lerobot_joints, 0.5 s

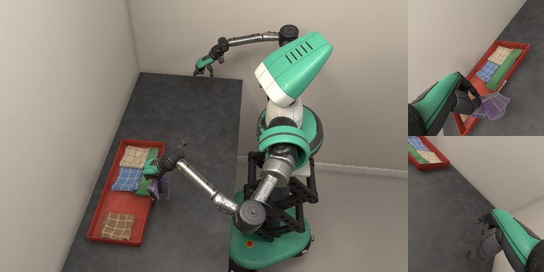R joints 57 107 -56 118 95 -46 5, 420 -423 1020, 0 1 -100, 98 17 0, 47, tips 15 4 124, 15 89 125, 6 43 74, -10 40 66, -21 39 59. L joints 75 71 -58 107 79 -69 14, 522 286 1056, -1 1 -100, -94 35 2, 0, tips 14 -40 124, 16 -55 125, 7 -45 63, -10 -43 56, -22 -42 51. Torso joints 279. Base. Camera 229 1108 2229, 8 -67 -74, -99 -12 0
{"right_j1.pos": 57.5, "right_j2.pos": 107.0, "right_j3.pos": -56.0, "right_j4.pos": 118.3, "right_j5.pos": 95.3, "right_j6.pos": -46.1, "right_j7.pos": 5.3, "right_grip.pos": 49, "right_thumb_x.pos": 15.1, "right_thumb_y.pos": 4.5, "right_thumb_z.pos": 124.4, "right_index_x.pos": 14.8, "right_index_y.pos": 88.9, "right_index_z.pos": 125.3, "right_middle_x.pos": 6.5, "right_middle_y.pos": 43.3, "right_middle_z.pos": 74.4, "right_ring_x.pos": -9.8, "right_ring_y.pos": 40.1, "right_ring_z.pos": 66.1, "right_little_x.pos": -21.1, "right_little_y.pos": 39.2, "right_little_z.pos": 59.3, "left_j1.pos": 75.1, "left_j2.pos": 71.0, "left_j3.pos": -58.1, "left_j4.pos": 107.4, "left_j5.pos": 78.7, "left_j6.pos": -69.2, "left_j7.pos": 14.2, "left_grip.pos": 0, "left_thumb_x.pos": 14.3, "left_thumb_y.pos": -39.8, "left_thumb_z.pos": 123.7, "left_index_x.pos": 16.3, "left_index_y.pos": -54.9, "left_index_z.pos": 124.6, "left_middle_x.pos": 6.6, "left_middle_y.pos": -45.0, "left_middle_z.pos": 62.8, "left_ring_x.pos": -9.8, "left_ring_y.pos": -43.0, "left_ring_z.pos": 56.2, "left_little_x.pos": -22.1, "left_little_y.pos": -41.6, "left_little_z.pos": 50.9, "t1.pos": 278.9, "forward.pos": 0.0, "left.pos": 0.0, "turn_left.pos": 0.0}

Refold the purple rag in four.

{"right_j1.pos": 57.5, "right_j2.pos": 107.1, "right_j3.pos": -56.0, "right_j4.pos": 118.3, "right_j5.pos": 95.3, "right_j6.pos": -46.1, "right_j7.pos": 5.4, "right_grip.pos": 49, "right_thumb_x.pos": 15.1, "right_thumb_y.pos": 4.7, "right_thumb_z.pos": 124.3, "right_index_x.pos": 14.8, "right_index_y.pos": 89.1, "right_index_z.pos": 125.2, "right_middle_x.pos": 6.4, "right_middle_y.pos": 42.9, "right_middle_z.pos": 73.6, "right_ring_x.pos": -9.9, "right_ring_y.pos": 40.1, "right_ring_z.pos": 65.6, "right_little_x.pos": -20.9, "right_little_y.pos": 39.2, "right_little_z.pos": 59.3, "left_j1.pos": 71.7, "left_j2.pos": 75.9, "left_j3.pos": -56.4, "left_j4.pos": 112.8, "left_j5.pos": 91.1, "left_j6.pos": -67.4, "left_j7.pos": -3.7, "left_grip.pos": 0, "left_thumb_x.pos": 15.9, "left_thumb_y.pos": -51.1, "left_thumb_z.pos": 119.4, "left_index_x.pos": 18.2, "left_index_y.pos": -43.1, "left_index_z.pos": 119.9, "left_middle_x.pos": 6.6, "left_middle_y.pos": -45.1, "left_middle_z.pos": 62.8, "left_ring_x.pos": -9.9, "left_ring_y.pos": -43.1, "left_ring_z.pos": 56.1, "left_little_x.pos": -21.5, "left_little_y.pos": -41.8, "left_little_z.pos": 51.6, "t1.pos": 278.9, "forward.pos": 0.1, "left.pos": 0.0, "turn_left.pos": 0.0}
